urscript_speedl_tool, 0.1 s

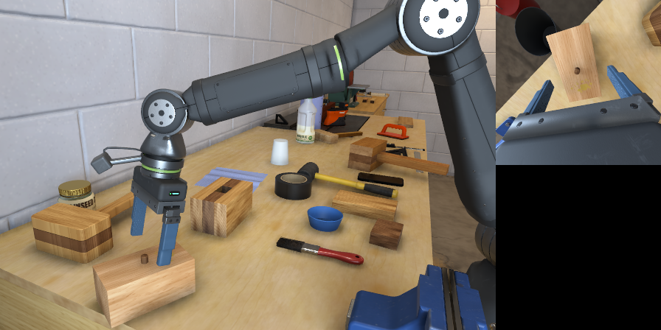R -158 313 523, -17 98 -13, -61 0 79, 104. Camera 1318, 1 31 95, 100 -3 0

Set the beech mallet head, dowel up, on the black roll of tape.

speedl(in_tool([0.001, -0.004, 0.142, 0.00, 0.00, 0.00]), a=5)
rq_move(14)
